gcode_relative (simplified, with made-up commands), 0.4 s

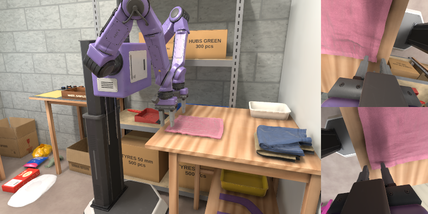R 317 -114 41, 6 0 -100, 100 0 6, 36. L 317 99 42, 6 0 -100, -100 0 -6, 36. Base. Camera 618 -1017 393, -33 90 -28, 94 34 -1

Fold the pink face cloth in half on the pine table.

T1 G91 G1 X-0.1 Y0.0 Z-17.2 A0.1 B-0.2 C0.0 S36.3
T2 G91 G1 X0.0 Y-0.4 Z-17.2 A0.1 B-0.3 C0.0 S35.9
